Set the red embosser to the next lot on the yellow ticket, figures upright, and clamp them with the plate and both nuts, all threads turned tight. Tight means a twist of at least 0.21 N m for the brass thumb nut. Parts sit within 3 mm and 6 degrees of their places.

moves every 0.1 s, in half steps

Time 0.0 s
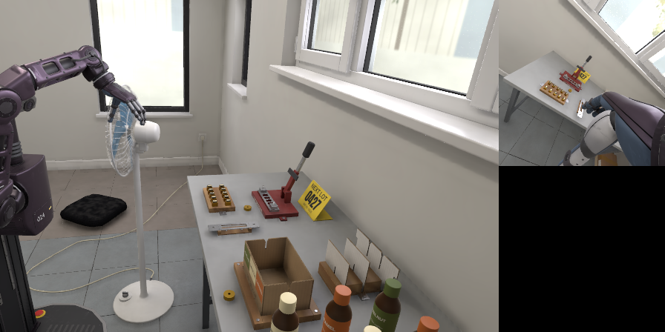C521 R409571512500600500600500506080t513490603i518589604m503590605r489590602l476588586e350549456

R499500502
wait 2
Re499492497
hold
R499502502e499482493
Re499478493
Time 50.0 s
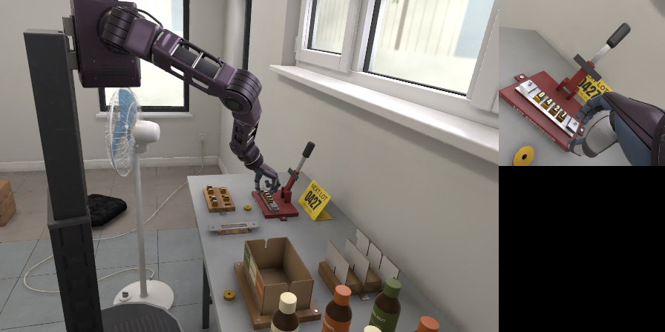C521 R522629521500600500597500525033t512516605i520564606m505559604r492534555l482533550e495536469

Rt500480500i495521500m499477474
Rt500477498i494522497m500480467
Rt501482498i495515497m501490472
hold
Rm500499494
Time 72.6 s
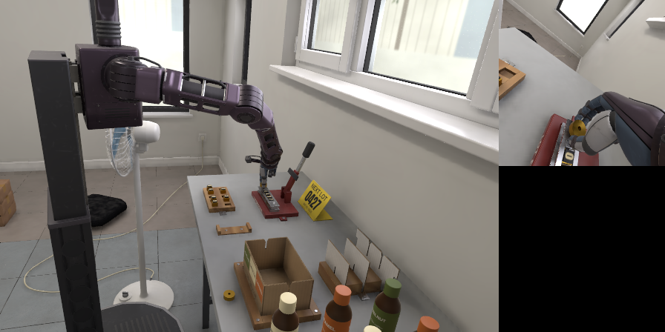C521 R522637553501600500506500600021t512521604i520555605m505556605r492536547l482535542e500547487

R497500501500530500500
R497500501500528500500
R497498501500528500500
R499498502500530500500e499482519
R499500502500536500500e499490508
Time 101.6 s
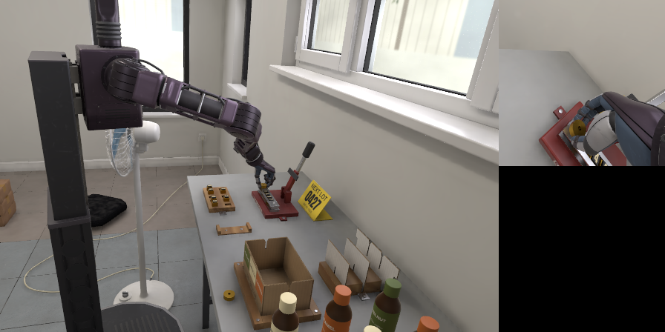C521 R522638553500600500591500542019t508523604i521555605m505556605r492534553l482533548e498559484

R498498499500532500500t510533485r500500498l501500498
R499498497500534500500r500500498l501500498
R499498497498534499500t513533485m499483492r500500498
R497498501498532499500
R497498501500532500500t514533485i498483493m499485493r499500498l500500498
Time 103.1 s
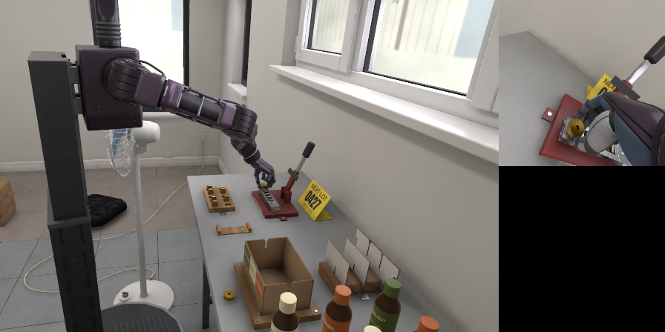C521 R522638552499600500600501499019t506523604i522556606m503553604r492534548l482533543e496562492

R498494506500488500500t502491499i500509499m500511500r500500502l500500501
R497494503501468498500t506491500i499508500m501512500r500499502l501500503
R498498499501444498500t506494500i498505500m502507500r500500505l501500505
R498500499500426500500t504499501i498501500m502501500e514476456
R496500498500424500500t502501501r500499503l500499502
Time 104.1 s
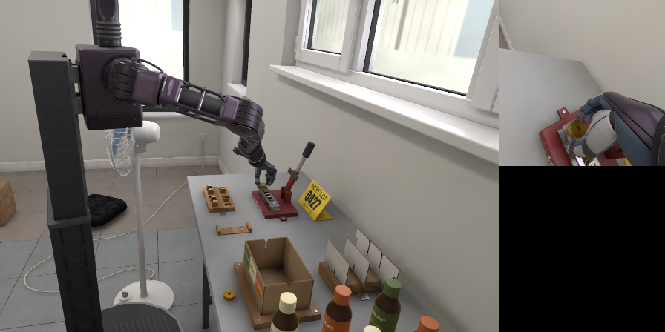C521 R522637553500600500577500564036t512515605i520563605m505564605r492534555l482533550e499556481

hold
R497500501t500505500i500495500m500496500
R497502501
R497502501t500505500i500495500m500496501
R497502501t500505500i500495500m500496501
Rt500505500i500495500m500495500
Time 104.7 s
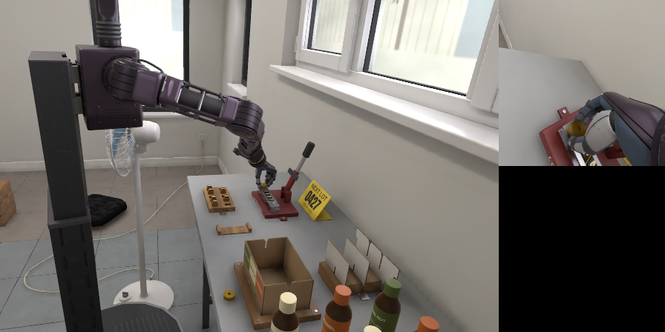C521 R522638553500600500577500564024t512521605i520557606m505558606r492534555l482533550e499557481

R497500501500502500500t500505500i500495500m500494500
R497500501500512500500t500499500i500500499m500494500
R497500501500520500500t501508498i499495499m500497499
R497500501500526500500t502521493i498489497m500492496r500500498l500500498e497504512
R497498501500528500500t504532487i498484495m499486493
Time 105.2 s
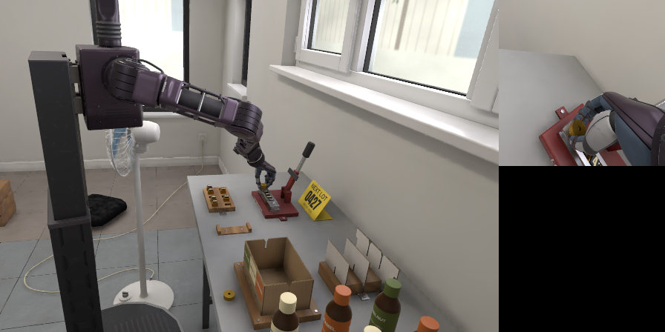C521 R522638553500600500584500554021t511522605i520555606m505556606r492534555l482533550e499558482

R497498501499528497500t505529488m499487494r500500497l501500498
R498498499499528497500t507531486i497484494m499485493l501500498
R500498500500528500500t508532485i497484494m500484492r500500498
R500498500500528500500t509532486r500500498l500500498
R501498498500518500500t511532486r500500498l500500498
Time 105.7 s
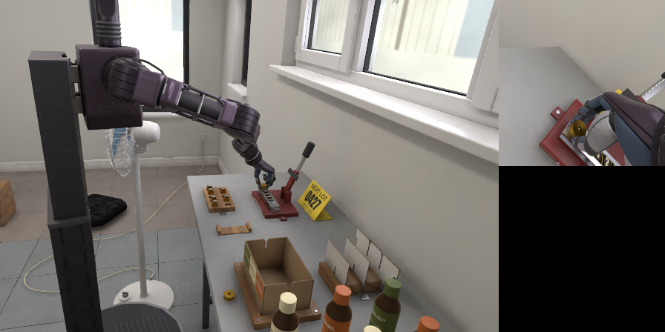C521 R522638553500600500595500530019t507523604i522554605m506556605r492534551l483533546e497560486

R498498499
R498498499t513533485r500500498l500500498
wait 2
Rt507518495i497492498m499491497
Rt499500500i500499500m500499500r500500501l500500501
Rt500498500i500502500m500502500
Rt500496500i501504500m500504500
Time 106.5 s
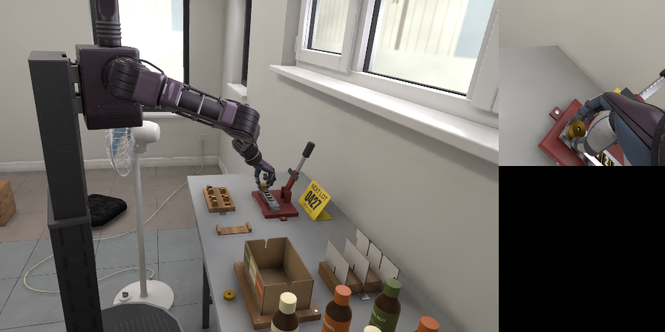C521 R522638553500600500596500529022t507521604i522555606m507557606r492533549l482533545e497560486

Rt502491499i500510499m500510499r500500501l500500501
Rt504489500i499512500m499510500r500500502l500500501
Rt504493500i498508500m499506500l500500501
R497498503t503498500r499501503l500500503
Rr499501503
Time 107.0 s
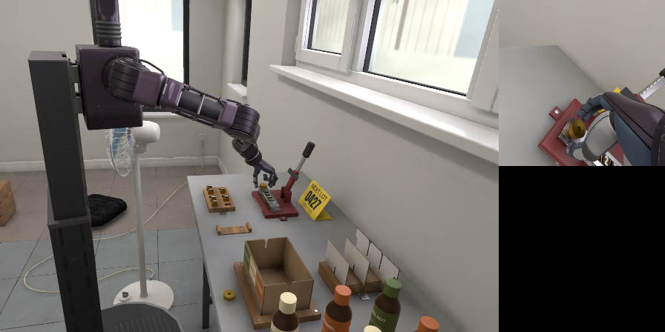C521 R522638553500600500596500529043t511511604i520567605m506567605r492533552l482533546e497560486

Rt501501500l500500503
Rt501502501r500500503l500500502
Rt501508500i499496500m500496499r500500501
Rt500503500i500497500m500497500r500500501
R497496501t501509499i500495500m500495499r500500499
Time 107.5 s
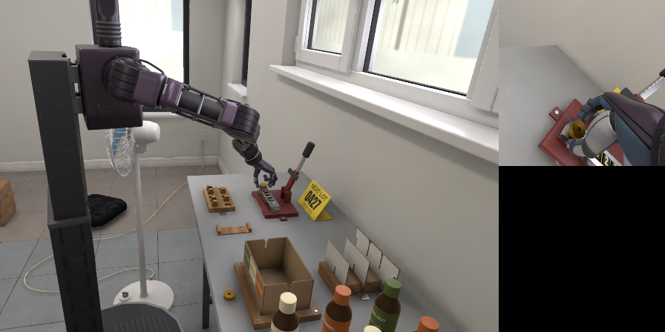C521 R522638553500600500596500529035t513517604i520564605m506564605r491534555l482533550e497560486

R497494501t500498500i500499500m500499500r500500501
R497494501498490499500
R498496499498476499500m500501501r500500501
R498498499500462500500i500501500e508484482
R498498499502456501500
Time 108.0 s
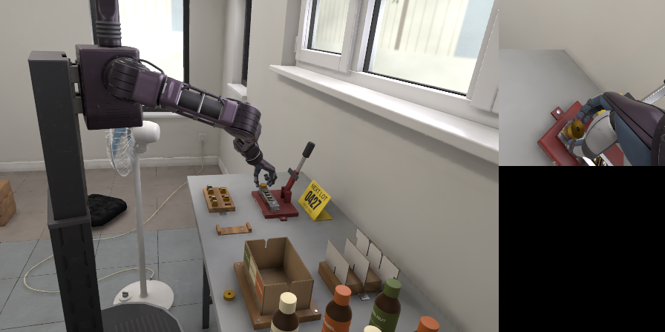C521 R522637553500600499590500543036t513515604i520563605m506563605r491534556l482533550e498558484

R497498501500458500500
R497500501500468500500
R497498503500482500500
R497500501500492500500
hold
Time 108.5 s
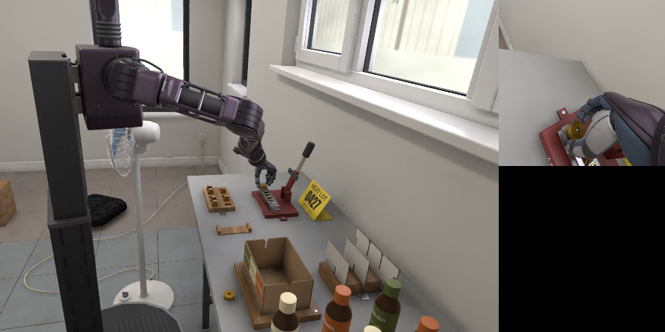C521 R522637553500600500577500563036t513515604i520564605m506563606r491534556l482533550e499556481

hold
hold
Re498508490
Re492530482
R497498501e486548472
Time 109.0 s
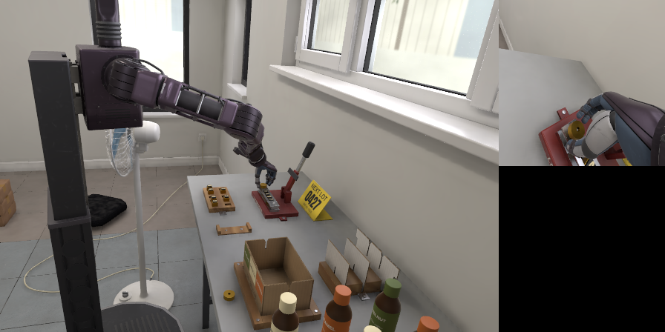C521 R522637553500600500577500563036t513515604i520564605m506563606r491534556l482533550e498559480

Re479556472
Re476556475
Re474558480
Re470558483
Re467558486
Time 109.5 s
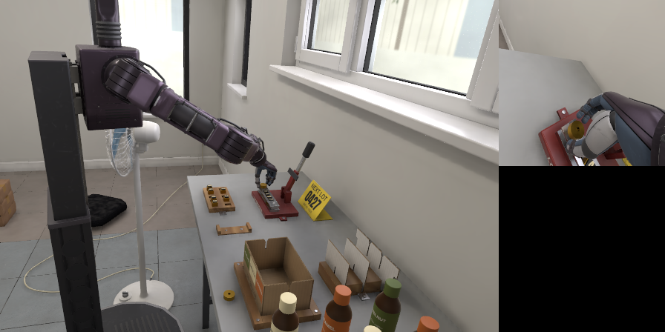C521 R522637553500600500577500563036t513515604i520564605m506563606r491534556l482533550e492573474

Re464556492
Re462556497
Re458556502
Re456554507
R497498501501500498500e452550512
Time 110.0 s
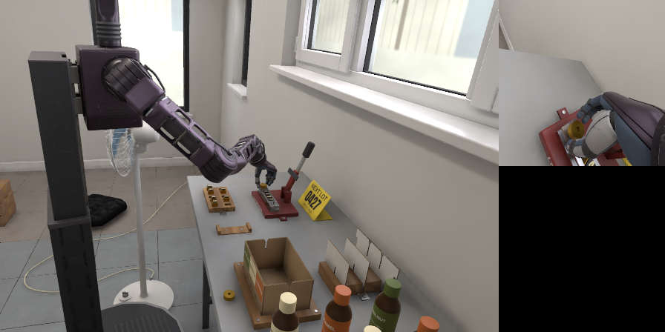C521 R522637553500600500577500564036t513515604i520564605m506563606r491534556l482533550e482587474

Rt500497500i500503500m500503500e451548519
R497488501e469530513
R497472501e491510505
R497454497
R493446491500498500500
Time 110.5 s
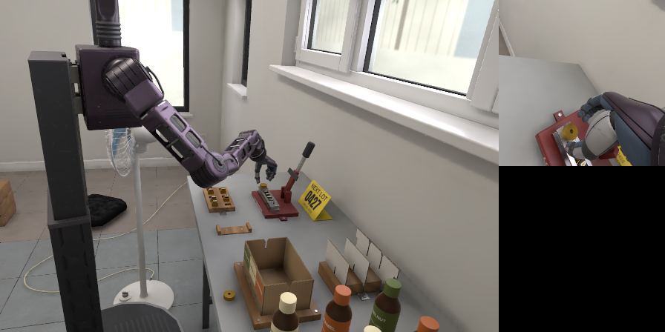C521 R522630552500600500577500564041t513512604i520566605m506566606r491534556l482533550e476593476

R487456473498494499500
R478474454498488499500
R467494428498482499500
R459504407498478499500
R454508396497476497500
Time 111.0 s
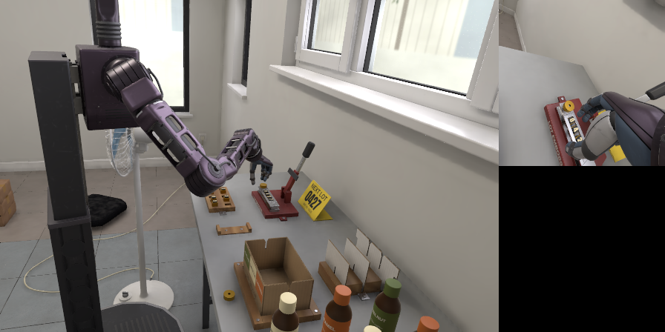C521 R515626535502600499568500574042t513512604i520566605m506566606r491534556l482533550e476591459

R453508394497474497500
R453508394496474498500
R455508395498474499500
R455510395498476499500
R454510392499476497500
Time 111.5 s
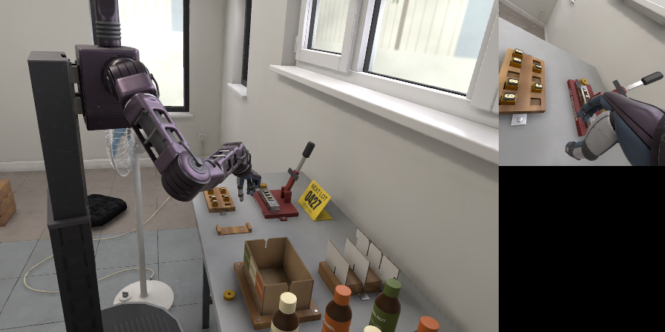C521 R504629507505600498549499587042t513512604i520566605m506566606r491534556l482533550e468579428

R454508392497474497500
R455508395497474497500
R455510395499474497500
R455510395499476497500
R456508393499476497500
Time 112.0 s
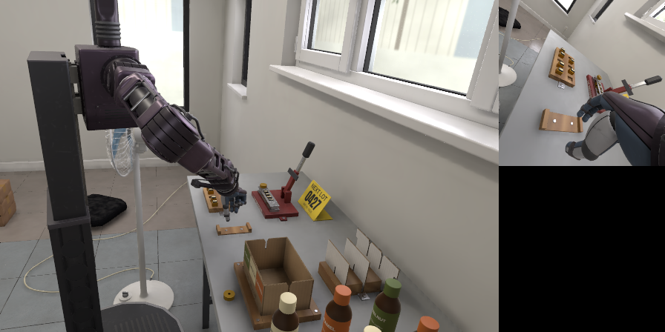C521 R492631479509600498528499596042t513512604i520566605m506566606r491534556l482533550e464549410

R455508395499474497500
R457508395499474497500
R460510392499474497500
R471512388499472497500
R482518386498468499500
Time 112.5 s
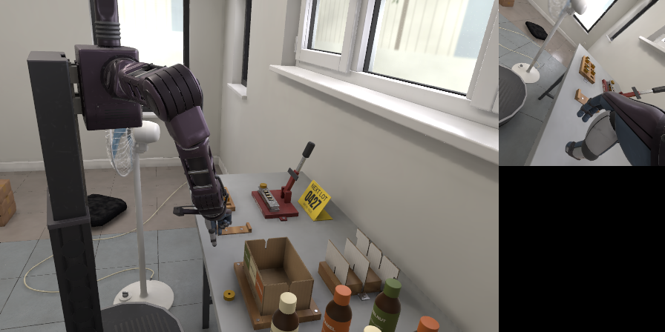C521 R484634450512599500504499600042t513512604i520566605m506566606r491534556l482533550e465529410

R502520390498466499500
R518522395500466500500
R529524399500466500500
R533524405500468500500
R530520417498472499500
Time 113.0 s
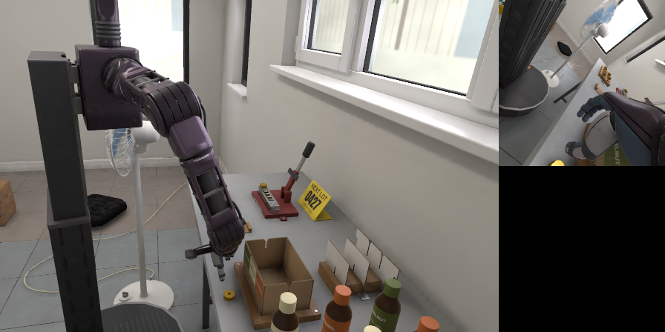C521 R490640424512599505475498597042t513512604i520566605m506566606r491534556l482533550e465536410

R527516431498478499500
R521512450498484499500
R510508470497490501500
R505504487497494501500
hold
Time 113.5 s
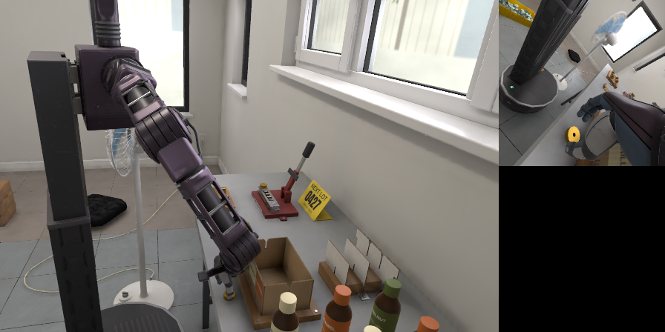C521 R494643414511599505464499593042t513512604i520566605m506566606r491534556l482533550e461549409

hold
R499498502
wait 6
R498498504
hold
hold
R506510507
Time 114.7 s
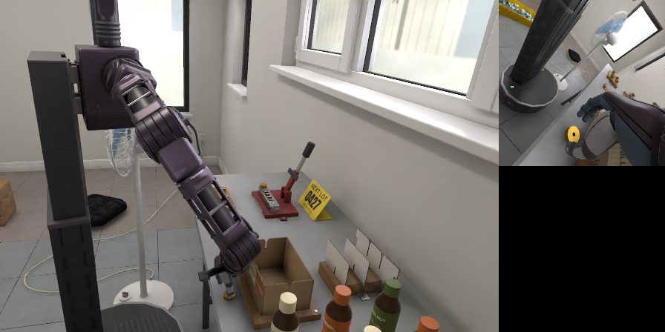C521 R494643414511599505464500593042t513512604i520566605m506566606r491534556l482533550e461549409

R513520510
R511524509
R505522504
R501514503
R498506504
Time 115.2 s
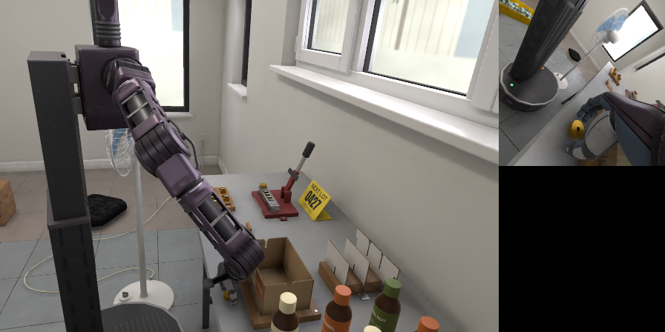C521 R496648415511599505464499593042t513512604i520566605m506566606r491534556l482533550e460557410

hold
hold
R499498502
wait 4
Re511492505
hold
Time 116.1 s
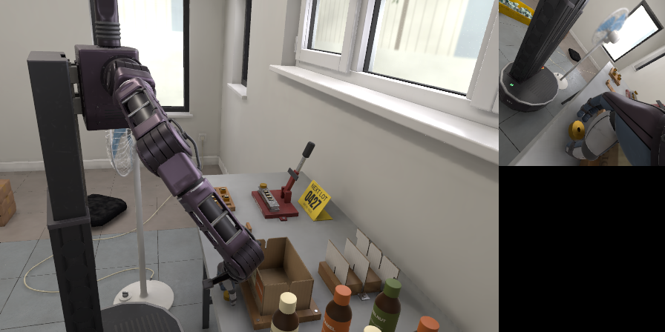C521 R496648415511599505464499593042t513512604i520566605m506566606r491534556l482533550e461557411

Re517490507
hold
Re514492508
hold
Re514494508
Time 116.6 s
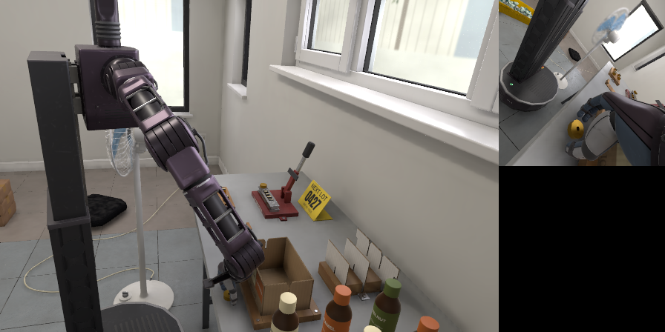C521 R496648415511599505464499593042t513512604i520566605m506566606r491534556l482533550e464554412

hold
Re512496507
hold
Re511496509
Rt500506500i500495500m500494500
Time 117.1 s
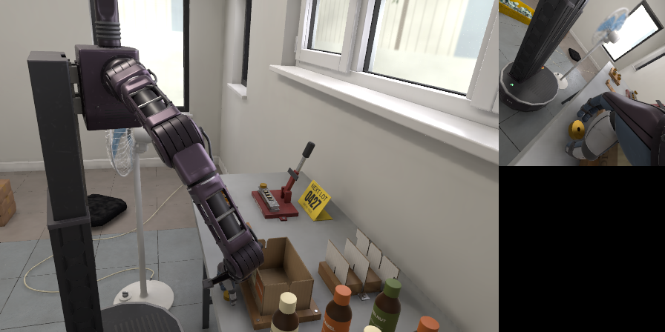C521 R496648415511599505464500593041t513512604i520566605m506566606r491534556l482533550e467553413

hold
R497500501i500495500m500494500
Rt500504500i500495500m500494500
R499500502499500497500t500504500i500495500m500494500
Ri500495500m500494500
